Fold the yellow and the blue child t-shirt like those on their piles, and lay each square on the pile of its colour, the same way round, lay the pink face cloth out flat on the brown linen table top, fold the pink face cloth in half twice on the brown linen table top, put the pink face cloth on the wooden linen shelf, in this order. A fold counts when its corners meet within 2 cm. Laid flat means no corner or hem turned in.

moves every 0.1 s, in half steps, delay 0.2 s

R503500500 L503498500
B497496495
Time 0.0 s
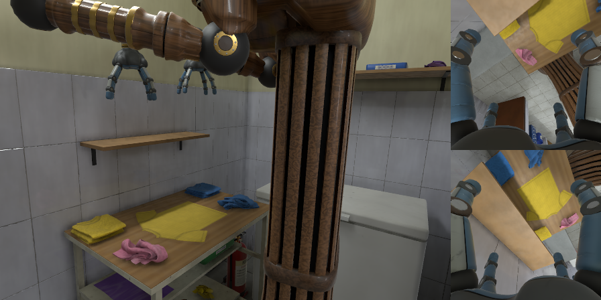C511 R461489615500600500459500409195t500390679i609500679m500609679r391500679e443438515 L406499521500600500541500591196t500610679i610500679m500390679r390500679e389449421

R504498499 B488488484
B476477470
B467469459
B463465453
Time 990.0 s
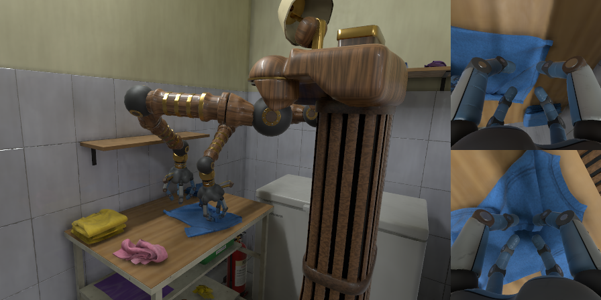C511 R490643565516596523454528415043t500469679i531500678m500531678r468500679e523521626 L443628582495598520403500476060t500540679i540500679m500460679r461500679e428503480

R493496488492500506500 L479498448498492494500
R493496488492500506500 L478498443498492494500e493498452
R494496489492500506500 L482498438496492495500
R498492494491500507500 L485498436496492495500
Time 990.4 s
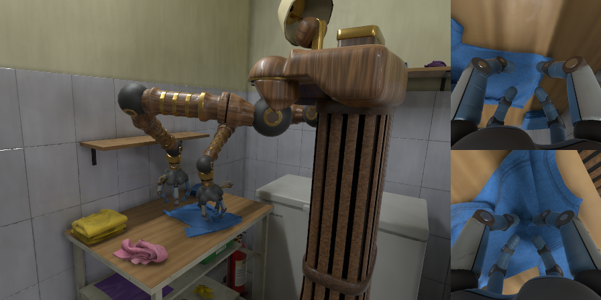C511 R488643562513597519454523414042t500469679i531500678m500531678r469500679e523522627 L438628571499598519404504471060t500540679i540500679m500460679r461500679e426502469

R503484500491498507500 L488500433497490492500
R503470508493496508500e521476524 L494500425497490492500e499494447
R502456516495496509500 L502498422495492494500e501488446
R502456522496496511500 L513498429495492494500e502494450
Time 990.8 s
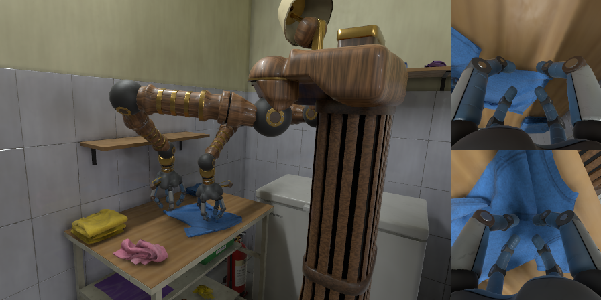C511 R487640561508599513454515413042t500469679i531500678m500531678r469500679e527519632 L434628556502599516407508464060t500540679i540500679m500460679r460500679e426500456

R501466527496496511500 L518498440496492495500e503494462
R499478541499494511500 L525498455496490495500
R499488557502492512500 L531498465496490495500
R497492574504492512500 L532500470496490495500
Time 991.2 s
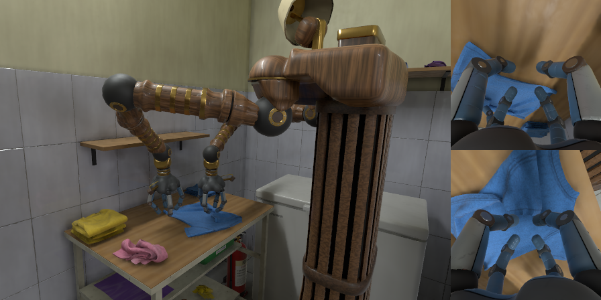C511 R487632566500599510456509411042t500469679i531500678m500531678r469500679e535512639 L437628541505599514410510458060t500540679i540500679m500460679r461500679e426497446

R496494585504492512500e554478539 L530500471498490497500
R492496590504492512500e555474538 L530498474498488497500
R491496591504492512500 L531498475498490497500
R491496586504492512500 L528500478498490497500
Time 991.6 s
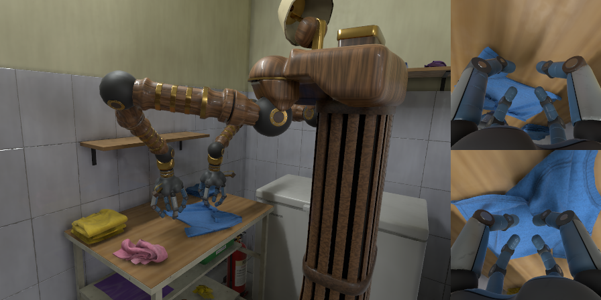C511 R485631583490599512461508408042t500469679i531500678m500531678r469500679e547507647 L443628534507599513414512451060t500540679i540500679m500460679r461500679e427496441

R490498577504494512500 L525500480498490497500
R490498564506494508500 L526500485498492497500e500498500
R488500553510496503500 L525500490499492498500
R488504546513498500500 L526502495499492498500
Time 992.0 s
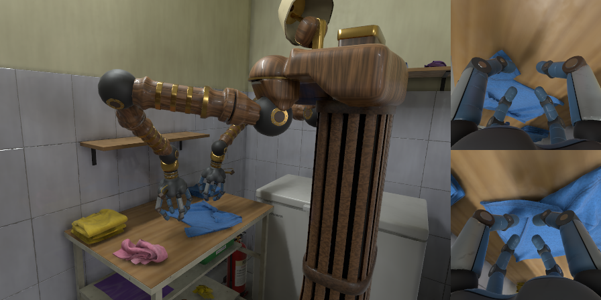C511 R482630601482597514465507406042t500469679i531500678m500531678r469500679e557505653 L449628530508599512418513444060t500540679i540500679m500460679r461500679e427496439

R488506540514498499500e483494491 L525506496499492498500
R490506536514496499500e477492487 L526506500499492498500
R489506534512496498500 L525506503500492500500
R490506529510498500500 L525508506500492500500
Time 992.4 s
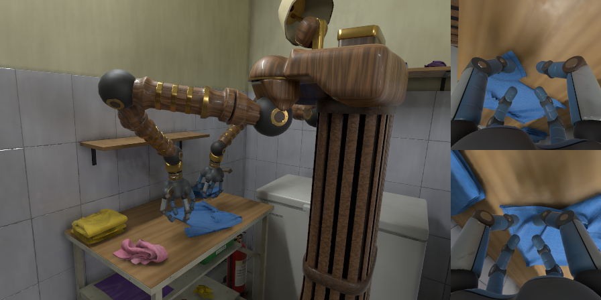C511 R479631611481596523468516407042t500469679i531500678m500531678r469500679e555503652 L454629529508599512422514439060t500540679i540500679m500460679r461500679e427497440

R493508526510500500500 L523508507499494498500
R492506522510498500500 L521506507499494498500
R494506518509498498500 L518506506500494500500
R497502510 L512502503
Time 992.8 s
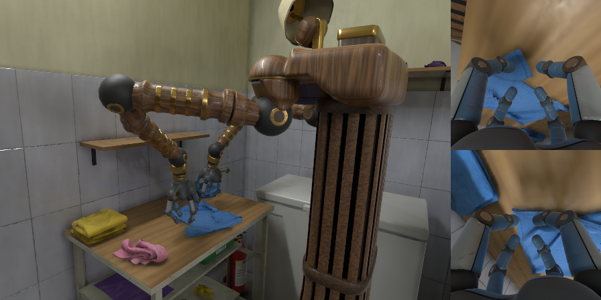C511 R476633618482594530470523408042t500469679i531500678m500531678r469500679e552503650 L459631530508599512426514434060t500540679i540500679m500460679r460500679e426500442

hold
R502498499501500502500
hold
hold
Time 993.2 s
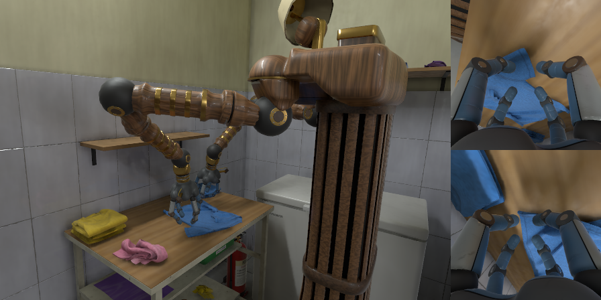C511 R475634620482593532471526408042t500469679i531500678m500531678r469500679e551504650 L461631531508599512427514433060t500540679i540500679m500460679r461500679e426501443

R496502511
R489506524498502501500
R485512532
R485516532500502503500
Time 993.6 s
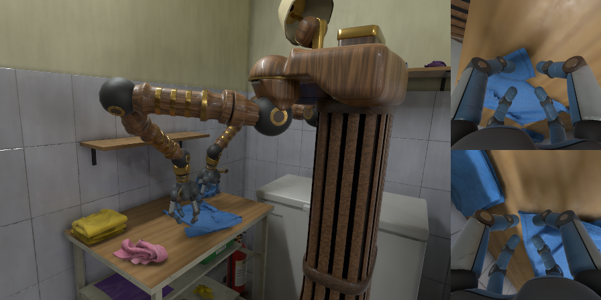C511 R474634622482593532470526408042t500469679i531500678m500531678r469500679e551505650 L461631531508599512427514433060t500540679i540500679m500460679r461500679e426501443

R488520527e497516500
R492522519500502503500e492518496
R496524511
R501526504501502502500
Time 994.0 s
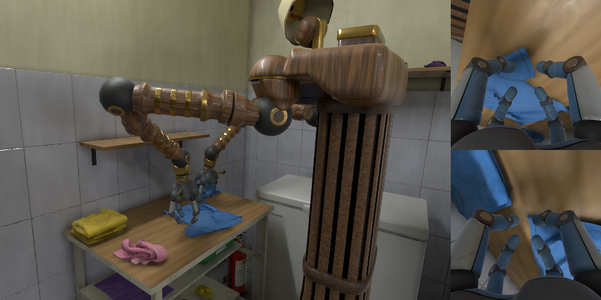C511 R471638628481593532469525408042t500469679i531500678m500531678r469500679e551508650 L461631531508599512427514433060t500540679i540500679m500460679r461500679e426501443

R500526500e500534500
R502524499e504542502
R503514500
hold
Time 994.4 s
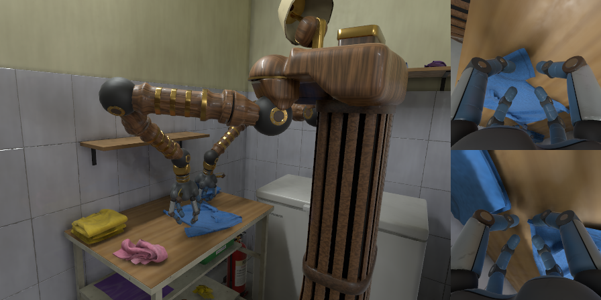C511 R470645629481593532468525409042t500469679i531500678m500531678r469500679e552515651 L461631531508599512427514433060t500540679i540500679m500460679r461500679e426501443

hold
Ri500500501m501500501
Rt500501500r501500500
R503498498t500504500i496500500m501496500r504500500
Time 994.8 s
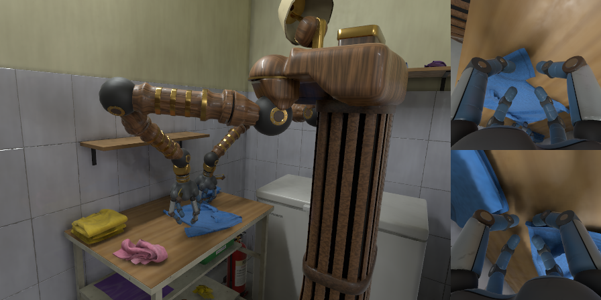C511 R470646629481593533467525409042t500469679i531500679m500531678r469500679e552515651 L461631531508599512427514433060t500540679i540500679m500460679r460500679e426501443

R502500496t500504500i495500500m500495500
R502500496t500504500i495500500r504500500
R502500496t500504500i495500500m500496500r505500500
R502500496t500504500i495500500m500496500
R503500495t500504500i494500500m500495500r505500500
